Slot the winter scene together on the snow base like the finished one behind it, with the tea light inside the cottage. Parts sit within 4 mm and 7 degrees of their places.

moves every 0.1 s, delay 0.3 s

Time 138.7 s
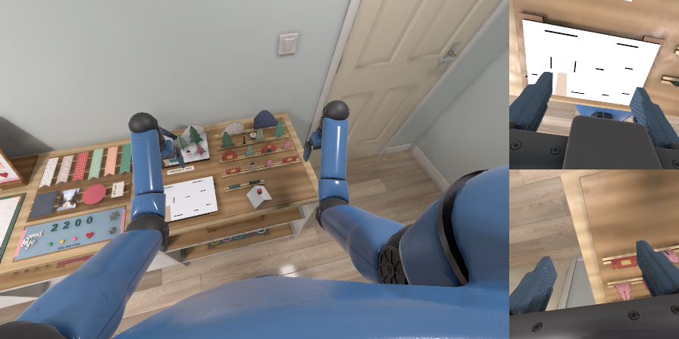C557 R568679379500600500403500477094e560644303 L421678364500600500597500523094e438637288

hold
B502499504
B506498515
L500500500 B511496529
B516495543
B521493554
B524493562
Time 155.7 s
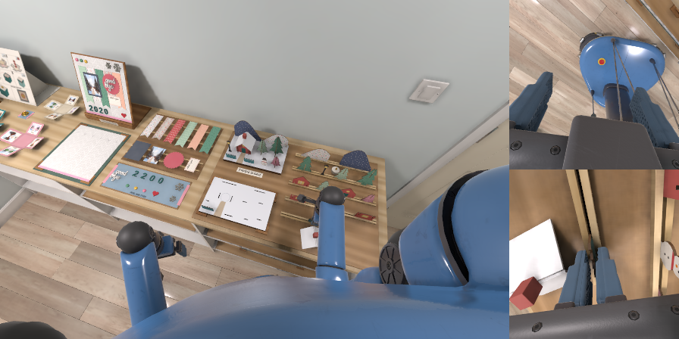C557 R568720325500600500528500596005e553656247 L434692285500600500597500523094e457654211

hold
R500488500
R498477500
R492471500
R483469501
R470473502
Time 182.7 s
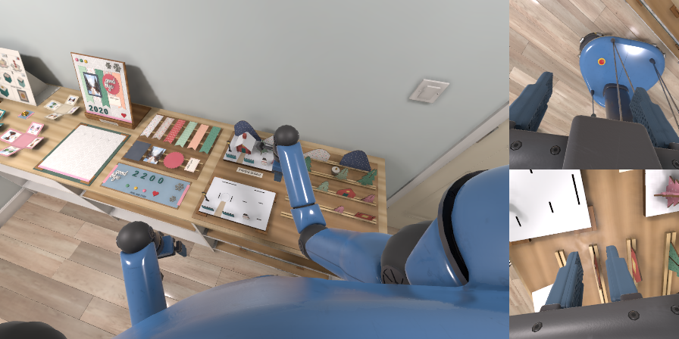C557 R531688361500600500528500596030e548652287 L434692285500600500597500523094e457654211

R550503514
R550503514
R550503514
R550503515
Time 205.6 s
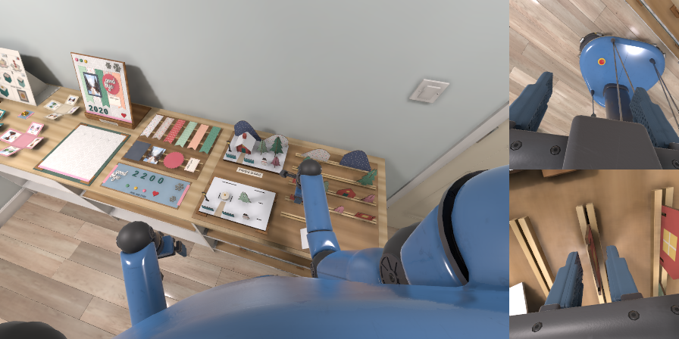C557 R552718350500600500529500596030e555656270 L434692285500600500597500523094e457654211

hold
hold
hold
hold
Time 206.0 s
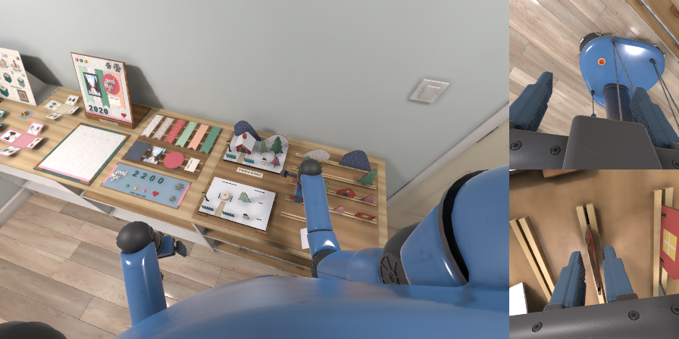C557 R552717350500600500529500596017e555656270 L434692285500600500597500523094e457654211

hold
hold
R500488500
R498475500
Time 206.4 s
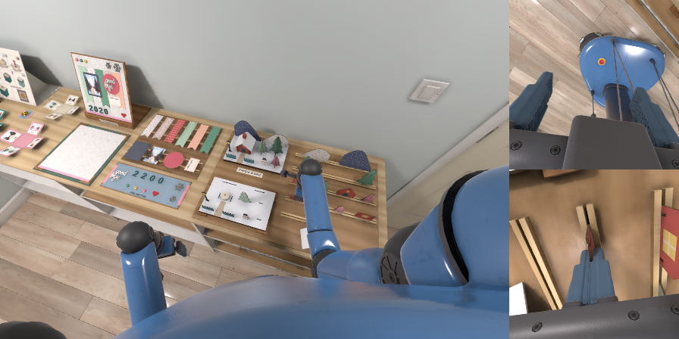C557 R552717350500600500529500596002e555656270 L434692285500600500597500523094e457654211

R490468501
R481466503500498499500
R471469506499492500500
R463475507499486500500
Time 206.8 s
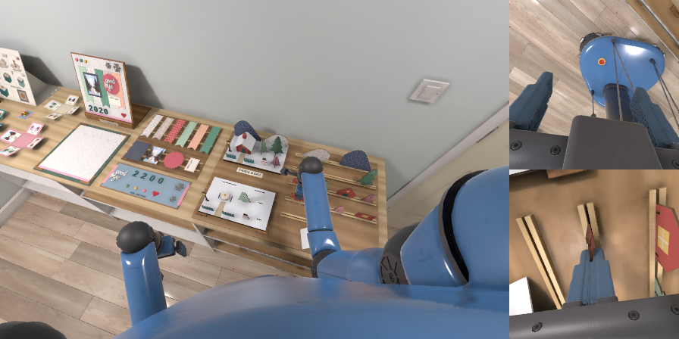C557 R552712350499600500529500596002e555656270 L434692285500600500597500523094e457654211

R460481508500483500500
R461486508500482501500
R462488508500482501500
R463489508500481500500
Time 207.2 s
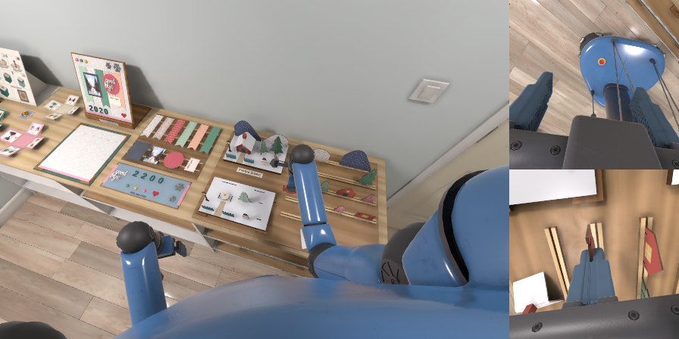C557 R540699353500600500518500598002e552655275 L434692285500600500597500523094e457654211

R464491507500481500500
R464492507500481501500
R464493507500481501500
R465494506500482501500
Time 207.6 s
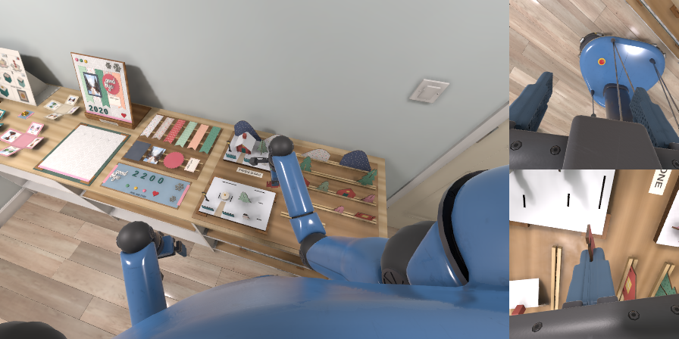C557 R523693356500600500490500599002e547653282 L434692285500600500597500523094e457654211

R465495505500482500500
R465496504500482500500
R464498503500481501500
R464499503500481501500
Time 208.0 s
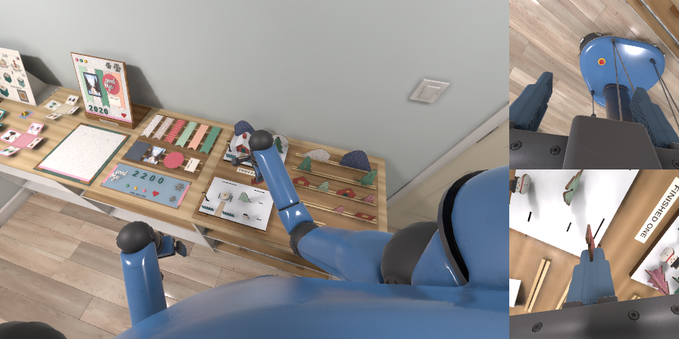C557 R507690359500600500462500592002e540650288 L434692285500600500597500523094e457654211

R464501501500482500500
R464505500500482500500
R464509498500481501500
R465513497500481501500
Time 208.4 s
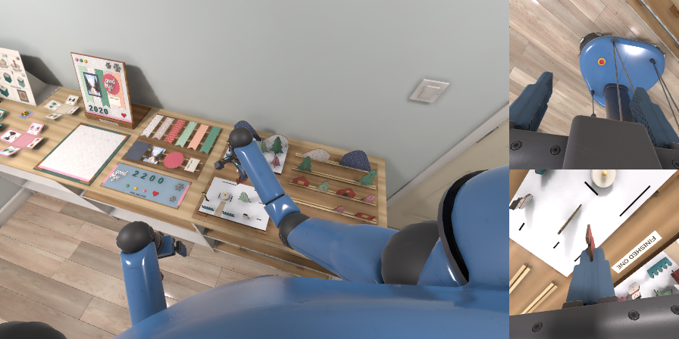C557 R491689360500600500437500578002e533646294 L434692285500600500597500523094e457654211

R469520495500482501500
R474527494501482500500
R481530495501483500500
R488529497500486501500
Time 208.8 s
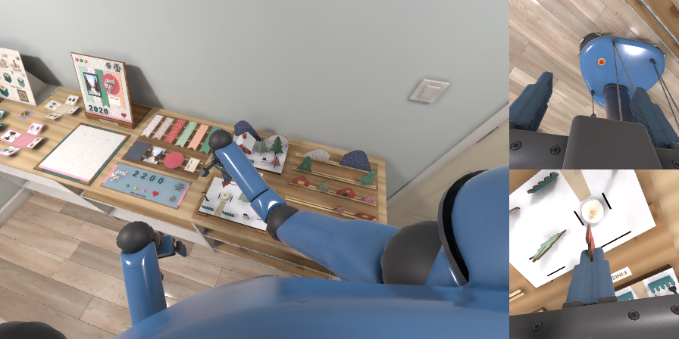C557 R476694359500600499418500557002e524642297 L434692285500600500597500523094e457654211

R495524498500490501500
R499517499500493500500
R500508500
hold
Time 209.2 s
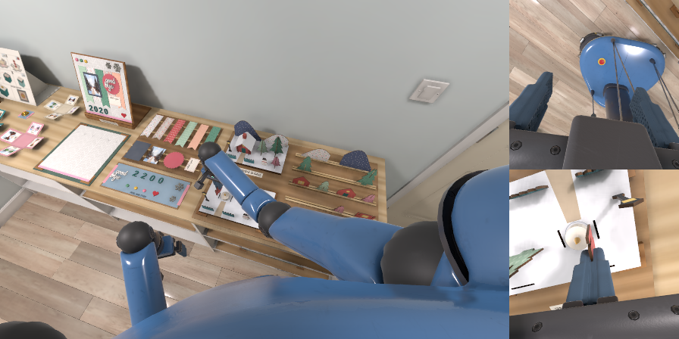C557 R467706357500600499406500534002e519639298 L434692285500600500597500523094e457654211

hold
hold
hold
hold
hold
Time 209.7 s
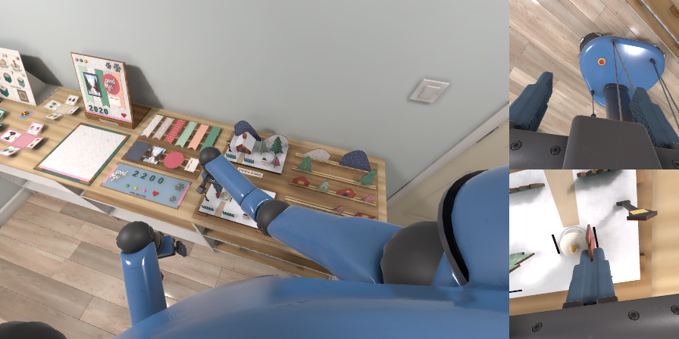C557 R466711357500600499404500529002e518638299 L434692285500600500597500523094e457654211

hold
R498502496498500501500
R497505494497500502500
R498506496
R499505498
R498503499
R498501500
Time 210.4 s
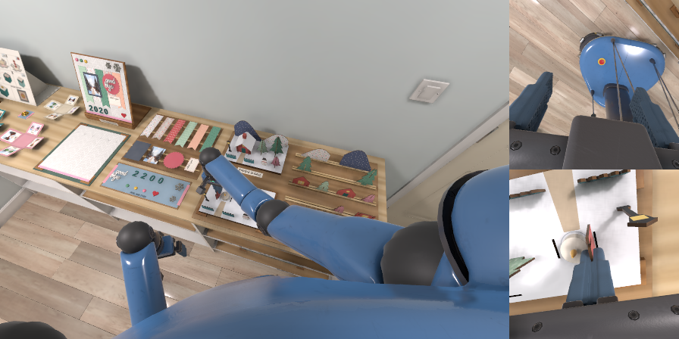C557 R466712356499600497404500529002e518638299 L434692285500600500597500523094e457654211

R498501500
R497501500
R497501501
R497501501
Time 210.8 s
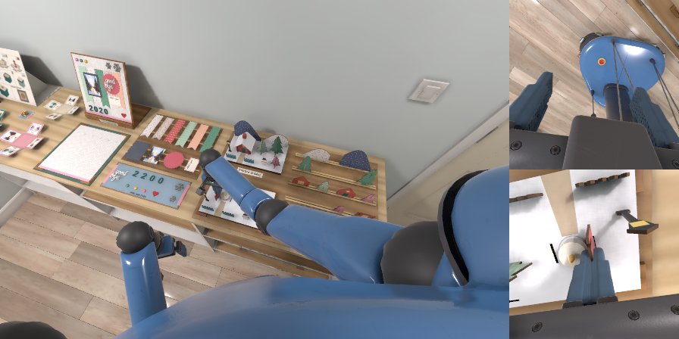C557 R465713356499600497404500529002e518637299 L434692285500600500597500523094e457654211

R499502500501500501500
R501504499502500500500
R501506499502500500500
R501506499502500500500
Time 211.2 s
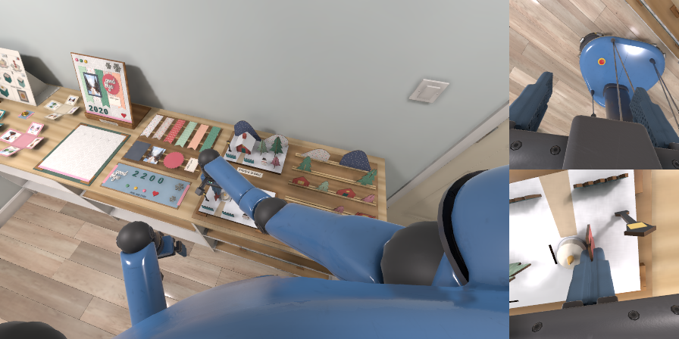C557 R464714356499600496404500529002e516636300 L434692285500600500597500523094e457654211

hold
hold
R500500500
hold
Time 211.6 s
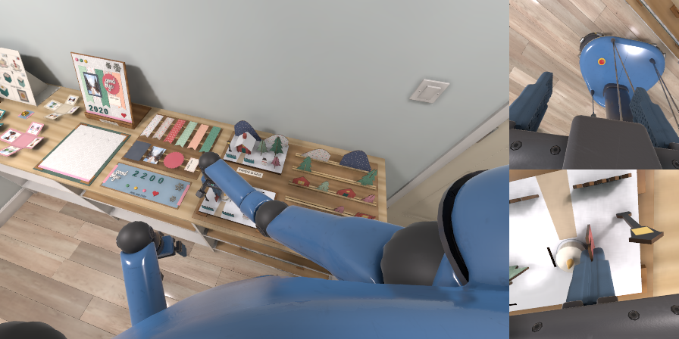C557 R465716355499600499404499529002e518638298 L434692285500600500597500523094e457654211

hold
R501500500500500499516
hold
R501500500500500500500
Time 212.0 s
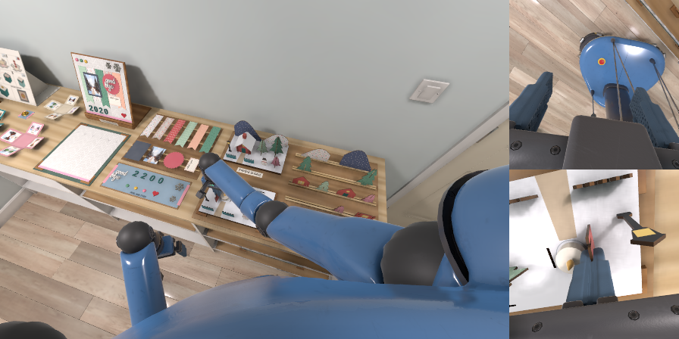C557 R465716355499600500404499529002e518638298 L434692285500600500597500523094e457654211

hold
hold
hold
R499498500
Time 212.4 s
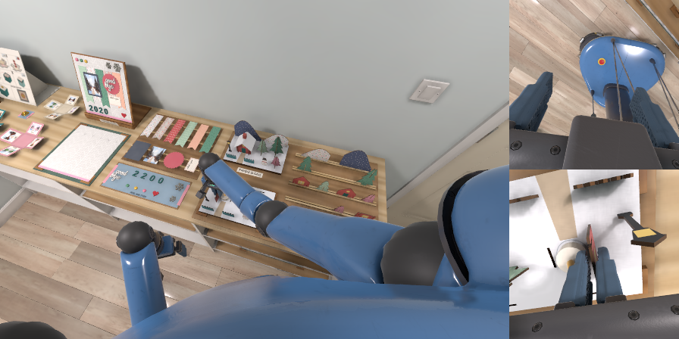C557 R465716355500600500404500529018e518638298 L434692285500600500597500523094e457654211

R499488500
R500476500
R504467499500504500500
R508464498500507500512
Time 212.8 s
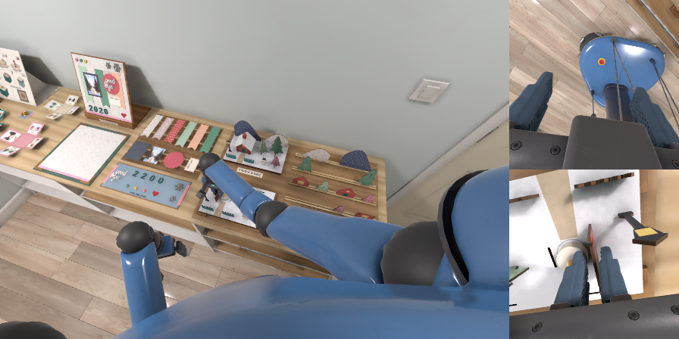C557 R465716355499600500404500529018e518638298 L434692285500600500597500523094e457654211

R520468497499509500500
R533475495499511500500
R544483493500512499500
R550489492500513499500
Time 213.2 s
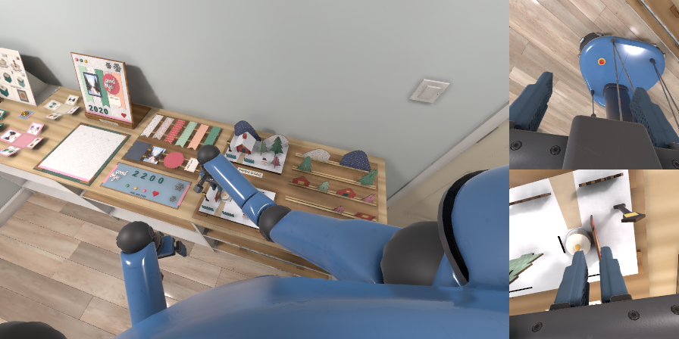C557 R466703355499600500406499534018e520641296 L434692285500600500597500523094e457654211

R553494492499514500500
R554497492499515500500
R554500492500515499500
R554501492500515499500
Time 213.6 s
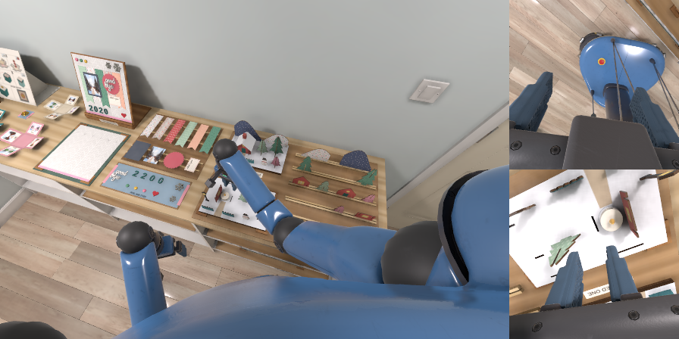C557 R484694352499600500413499550030e531648289 L434692285500600500597500523094e457654211

R553503492500516499500
R553504492500516499500
R553504492500515500500
R553505492500515500500
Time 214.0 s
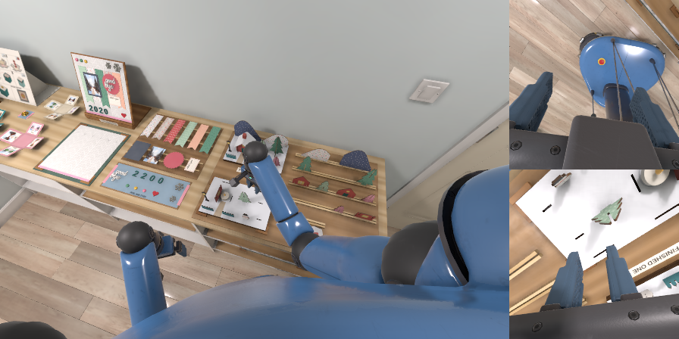C557 R507693349499600500427499568030e543653280 L434692285500600500597500523094e457654211

R553506492499516499500
R552506492499516499500
R553506493500516499500
R553506493500516499500
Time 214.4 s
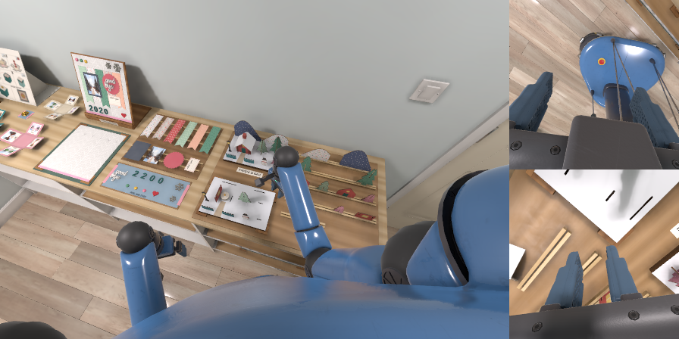C557 R531695346498600500445499583030e551656271 L434692285500600500597500523094e457654211

R553506492500516499500
R553507492500515499500
R552508492500515499500
R553508493500515499500
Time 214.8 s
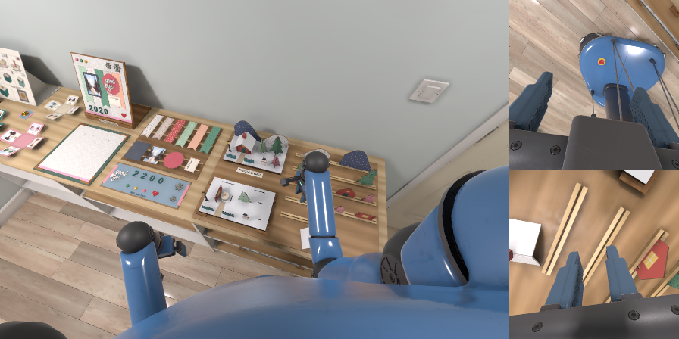C557 R554698343499600500467500594030e555657265 L434692285500600500597500523094e457654211

R553507493500515499500
R553507493500515499500
R553508493500514499500
R553508493500513500500
